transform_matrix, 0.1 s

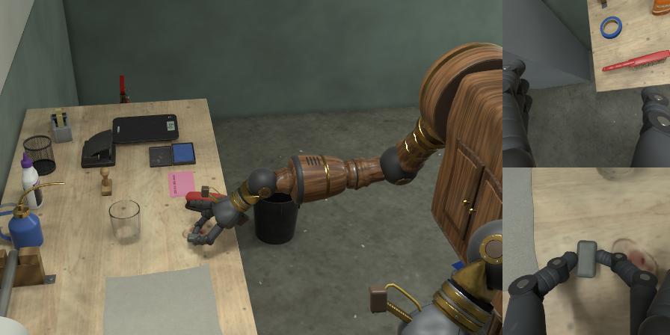R 602 -466 43, 70 -7 -71, -6 -100 4, 18, tips 0 -18 144, 23 104 128, 0 17 146, -23 99 132. L 466 381 476, 62 22 -76, -15 -91 -39, 126, tips 0 76 145, 23 -74 147, 0 -74 147, -23 -74 147. Camera 680 783 1105, -14 -82 -56, -99 16 2
right matrix: 0.707 -0.061 0.705 0.602 -0.013 -0.997 -0.074 -0.466 0.707 0.043 -0.706 0.043; gripper: 0.018; thumb: 0.000 -0.018 0.144; index: 0.023 0.104 0.128; middle: 0.000 0.017 0.146; ring: -0.023 0.099 0.132
left matrix: 0.774 -0.151 0.615 0.466 -0.356 -0.907 0.225 0.381 0.524 -0.393 -0.756 0.476; gripper: 0.126; thumb: 0.000 0.076 0.145; index: 0.023 -0.074 0.147; middle: 0.000 -0.074 0.147; ring: -0.023 -0.074 0.147

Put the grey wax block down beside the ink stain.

right matrix: 0.705 -0.059 0.706 0.603 -0.014 -0.997 -0.070 -0.462 0.709 0.040 -0.704 0.026; gripper: 0.003; thumb: 0.000 0.002 0.135; middle: 0.000 -0.016 0.129; ring: -0.023 0.098 0.133
left matrix: 0.773 -0.151 0.616 0.466 -0.356 -0.907 0.224 0.381 0.525 -0.393 -0.755 0.476
